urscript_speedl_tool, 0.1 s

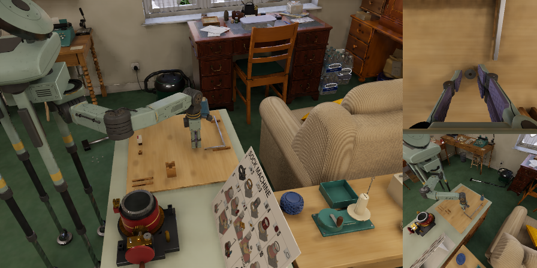R -74 899 1177, 0 100 0, 15 0 -99, 34. Base. Camera 942, -3 59 81, 100 5 0

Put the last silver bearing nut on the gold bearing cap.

speedl(in_tool([-0.004, 0.007, 0.009, 0.00, 0.00, 0.00]), a=5)
rq_move(183)
set_base([0.000, 0.000, 0.00])
